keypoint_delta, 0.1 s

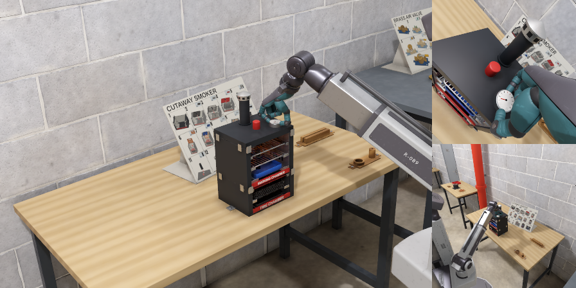R 153 704 1659, 10 99 -10, -75 14 65, 13, tips 16 22 105, 18 69 102, 7 32 75, -8 28 70, -16 29 62. Base. Camera 959, -2 41 91, 100 6 0

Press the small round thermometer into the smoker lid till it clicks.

R500511500491503508511499490t503525490i504476486m500500500r500500498l499500503 B500500500
